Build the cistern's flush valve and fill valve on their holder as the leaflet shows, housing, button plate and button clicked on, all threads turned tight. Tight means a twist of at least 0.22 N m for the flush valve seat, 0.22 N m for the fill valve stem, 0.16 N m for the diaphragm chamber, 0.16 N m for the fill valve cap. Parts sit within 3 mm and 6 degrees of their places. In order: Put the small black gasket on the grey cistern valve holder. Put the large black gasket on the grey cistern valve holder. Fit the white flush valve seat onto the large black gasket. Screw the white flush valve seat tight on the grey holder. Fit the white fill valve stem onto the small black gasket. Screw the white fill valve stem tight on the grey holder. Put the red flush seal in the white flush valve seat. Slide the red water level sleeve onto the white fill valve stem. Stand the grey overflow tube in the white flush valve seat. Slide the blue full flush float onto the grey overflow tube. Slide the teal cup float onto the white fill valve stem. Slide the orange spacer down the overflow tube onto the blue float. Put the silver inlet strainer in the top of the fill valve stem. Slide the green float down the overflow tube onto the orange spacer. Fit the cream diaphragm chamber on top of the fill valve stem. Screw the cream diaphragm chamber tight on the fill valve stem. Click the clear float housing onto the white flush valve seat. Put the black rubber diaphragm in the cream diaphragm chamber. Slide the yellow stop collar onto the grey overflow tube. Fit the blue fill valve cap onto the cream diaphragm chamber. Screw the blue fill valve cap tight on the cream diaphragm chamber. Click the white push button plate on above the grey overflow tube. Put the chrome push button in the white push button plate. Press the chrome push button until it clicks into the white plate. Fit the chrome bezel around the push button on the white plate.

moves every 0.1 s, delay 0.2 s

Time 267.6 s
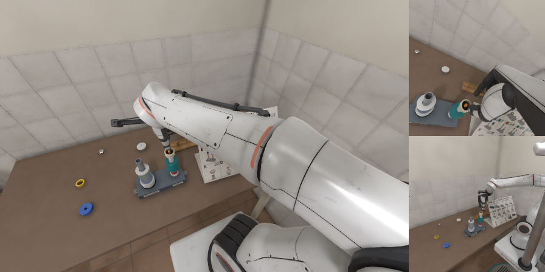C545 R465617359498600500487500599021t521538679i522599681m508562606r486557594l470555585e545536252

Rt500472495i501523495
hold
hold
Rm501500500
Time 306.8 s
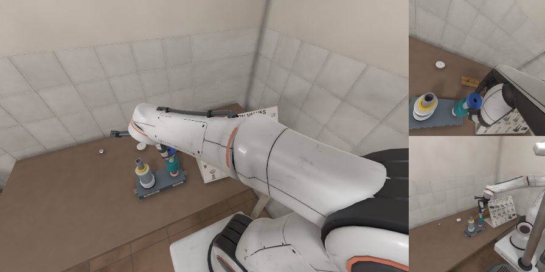C545 R465630358500600500505500600028t521533676i521602678m509562605r486557594l470555584e541534259

R500501501500550499500m500500495r500500496
R500501501499554499500t502510498i501491498m500500496r500500496l501501497
R500501500499556499500i501492499m500500496r500500496l501501497
R500501500499555499500m500500496r500500496l500501497
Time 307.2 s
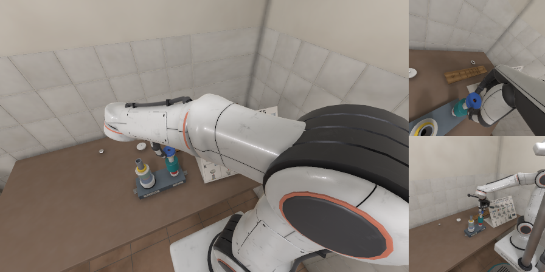C545 R465630358499600501562500578025t521534676i522599678m509562599r486557589l470557580e530531269

R500501501499556499500m500500496r500501496l500500497
R501501501498555500500m500500496r499501496l500501497
R501502501498555500500m500500496r499501496l500501497
R501502501499555500500
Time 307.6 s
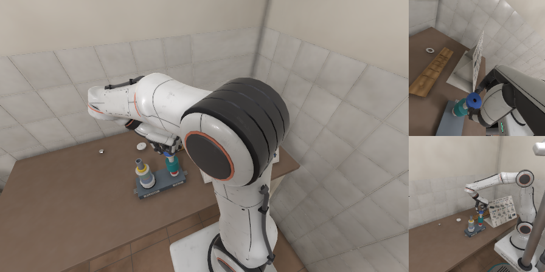C545 R465629358499600502600501506024t521535676i522599678m509562594r486558584l470558576e510533285

R501502500499556500500m500501497r500502498l500501498
R502502500499554501500t502508499i501493499r500501499
R502502500499540501500t501503500i500497500m500500501l501500500
R502501500499521501500t500499500i500501500m500499502r500499501l500499501
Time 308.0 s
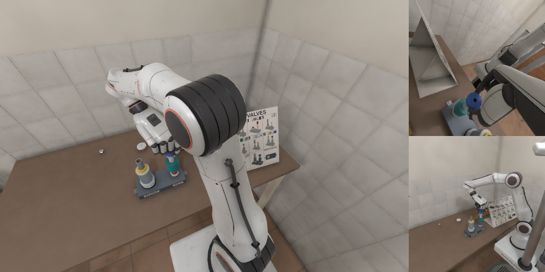C545 R465630358501600502572501431025t521535676i522599678m509563590r486559581l469559573e502539299

R502501500499489501500i500501500
R502501500499459501500t500499500i500502500
R500500499500444501500t500498500i500502500
R500499499500441500500t499495500i500505500m500500502r500500501l501500501
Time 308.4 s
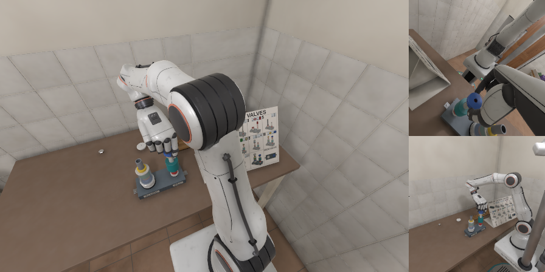C545 R465630358500600500565500424028t521533676i522601678m509562591r486558582l469558574e502540303

R501498499500442499500t500495500m500499507r500499503l500500504
R501498499500442499500m500500509r499501506l500500505
R501498499500442500500m500500509r500500506l500500505
R501498499501442500500t501499500m500500507l502497505
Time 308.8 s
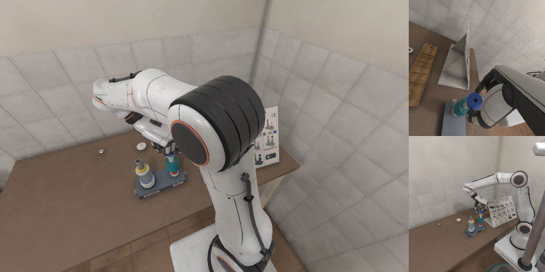C545 R465630358499600500600501501034t520528676i522606678m509561596r486557584l469558576e505535291

R501498500501442500500m500500504r500500503l501498505
R501499499501445500500t501502500i500498500m500501502r500499505l501498504
R501499499501446501500t500505500i500494500
R501498499500450501500
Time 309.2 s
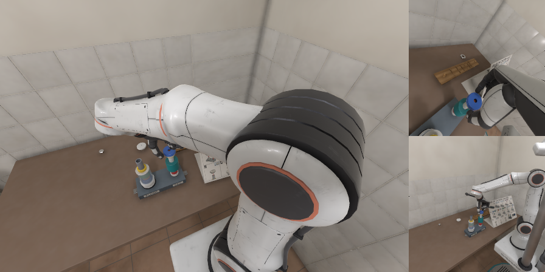C545 R465630358500600499565501576036t521527676i522606678m509561604r486558590l469556583e523531275

R501498499501460501500t500504500i500494500
R501498500502480502500t500503501i500494500
Rt500503500i500499499
Rt500499500i500497499
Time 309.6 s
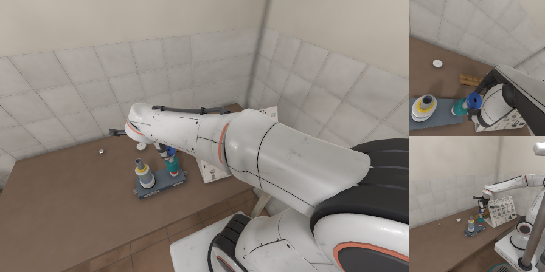C545 R465630358501600499505501600028t521532676i522601679m509562605r486557594l470555585e539533261

Rt500504499i500494499r500501499l500500499
R500500500500509500500t501508499i501490499m500500496r500501496l501501497
R500500500500528500500t501510498i501488498r500500496l501501496
R500500500500543500500m500500495r500500496l501501496
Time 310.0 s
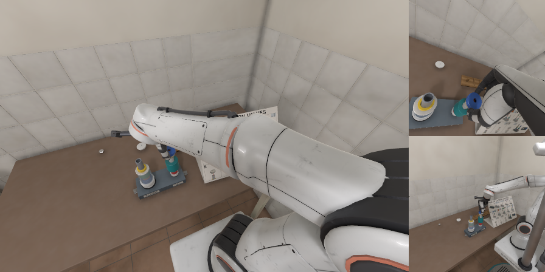C545 R465630358500600500506500600027t521533677i521599678m509562605r486557593l470555584e541534259

R500501500500551499500m500500495r500500496l501501496
R500501500499555499500r500500496
R500501500499555499500m500500496r500501496l500501497
R500501500499556499500m500500496r499501496l500501497
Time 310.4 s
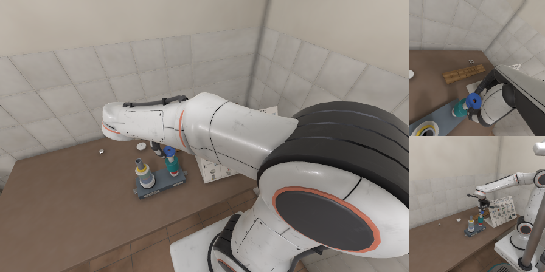C545 R465630358499600501565500576025t521534676i521598678m509562598r486557587l470557579e529531270

R500501500498556500500
R500502500498556500500m500500496r499501496l500501497
R500502500499555500500
R500502500499556500500m500501497r500502498l500501498
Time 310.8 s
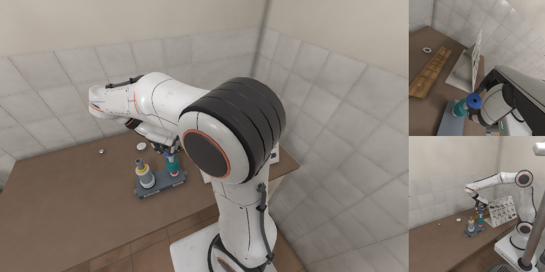C545 R465630358499600501600501503025t521534676i521598678m509562593r486558583l470558575e509534286

R501501500499556501500
R501501500498552501500t501506499i501492498r500501499
R501501500498536501500t500502500i500498500m500500501r500499500
Rt500499500i500501500m500499501l500499501
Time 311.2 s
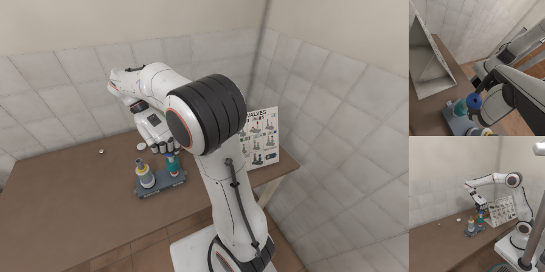C545 R465630358501600502569501428026t521534676i521598678m509563590r486560580l469559573e502539300

R501501500500482501500i500501500
R501501500500455501500t501498500i500502500
R500499499500443501500t500498500i500502500
R501499499500441500500t500494500i500506500m500499503r500499502l501500502
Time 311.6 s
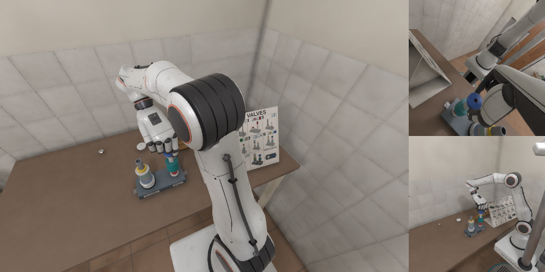C545 R465630358500600501568500427028t521532676i521601678m509563591r486559580l468559573e502540302

R501498499500442499500t500496500m500499508r500500505l500500504
R501498499500442499500i501503500m499500509r500499505l500500505
R501498500501442499500m499500509r500499509l501498507
R501498499501442500500t501500500m500500506l502497505
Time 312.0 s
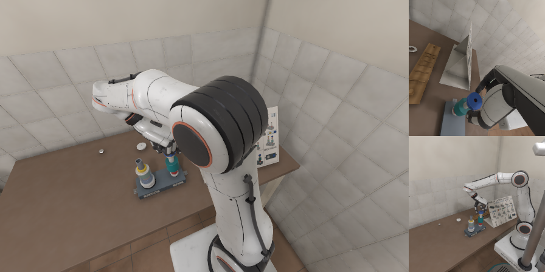C545 R465630358499600499600501505035t521527676i521607678m509561597r486558584l468558577e506535290

R500498499501443500500m500500504r500500506l501498504
R501498499500444501500t500503500i499496499l501499503
R501499499500448501500t500505501i499494500
R501499499501450501500t500504500i500495500
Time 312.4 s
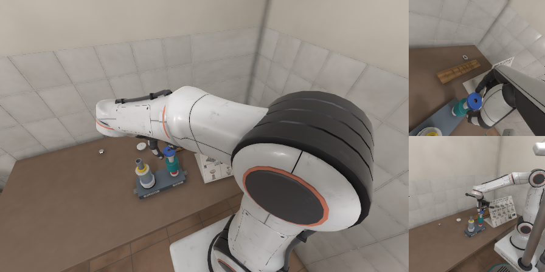C545 R465630358500600499561501579035t521527676i522606678m509561605r486557593l470556583e524531274

R501498499502464501500t500504500i500495500
R501497500502485502500t500505500i500494500
Ri500499500
Rt500501500i500498500
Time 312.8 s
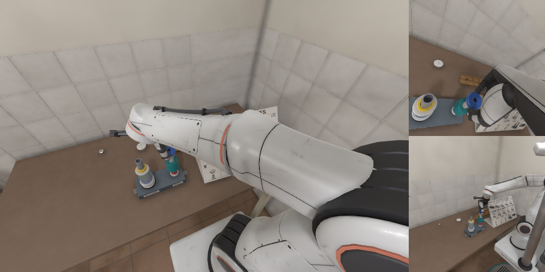C545 R465630358501600499505501600028t521533677i521601678m509561605r486557594l470555585e539533260

R501500500500500500500t501504499i501494499m500500499r500500499l500500499
R501500500500501500500t501512497i501487497m500500496r500500496l500501497
R501500500500504500500t502520495i503479495m500500495l501500496
R501500500500510500500t502524493i503475493m500500495r500500496l501501496
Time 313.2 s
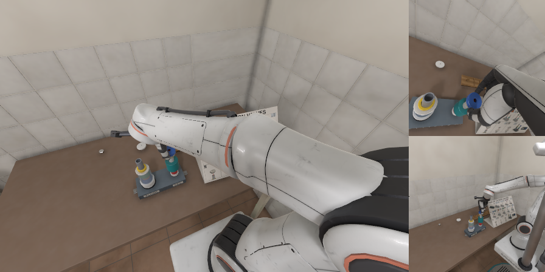C545 R465630358500600499504501600026t521534677i522600678m509561604r486557593l470555584e540533259

R500500500500515500500t502523494m500500496r500500496l501501496
R500501500500518500500t502519496i502480495m500500496r500500496
R501501500500519500500t503516497i502483496m500500496r500501496l500501497
R501501500500519499500m500500496r499501496l500501497
